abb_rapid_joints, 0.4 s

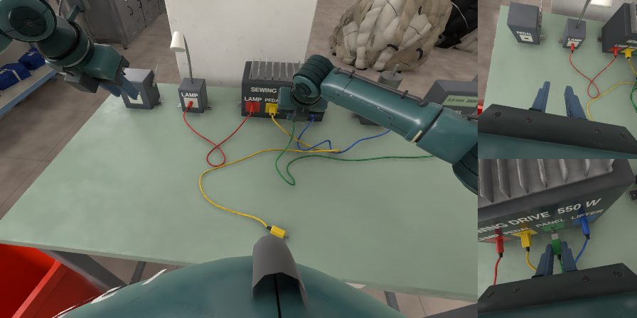R joints 75 19 -79 73 49 -72 56, 646 -81 872, 52 1 -85, 1 -100 0, 16. L joints 77 67 -62 115 74 -83 38, 500 298 1011, 51 -7 -86, -13 -99 0, 30. Torso joints 348. Base. Head 7 48. Camera 108 10 1274, 66 8 -74, 12 -99 0
T_ROB_R: MoveAbsJ [74.8,18.8,-79.2,73.3,48.8,-72.4,56.3], vmax, fine, tool0;
T_ROB_R: g_MoveTo 15.8;
T_ROB_L: MoveAbsJ [77.0,67.4,-61.6,115.1,73.6,-82.5,37.6], vmax, fine, tool0;
T_ROB_L: g_MoveTo 29.8;
Set_torso [347.7];
Set_base [0.0,0.0,0.0];
Set_head [7.0,48.1];

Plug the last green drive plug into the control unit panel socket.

T_ROB_R: MoveAbsJ [74.6,17.7,-79.2,70.7,48.8,-71.3,55.1], vmax, fine, tool0;
T_ROB_R: g_MoveTo 0.0;
